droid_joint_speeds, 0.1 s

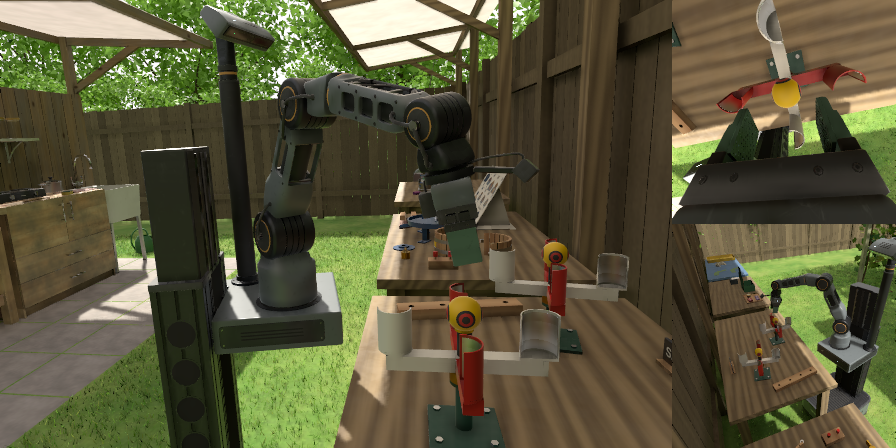R joints 59 20 85 8 66 -43, 346 -419 297, 20 -7 -98, -31 -95 0, 68. Torso joints 487. Base. Camera 124 -1038 468, 6 98 -19, 100 -7 -5

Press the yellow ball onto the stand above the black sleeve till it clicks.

[0.00, 0.01, -0.04, 0.00, 0.03, 0.00, 0.28, 0.000, 0.000, 0.000, 0.00]
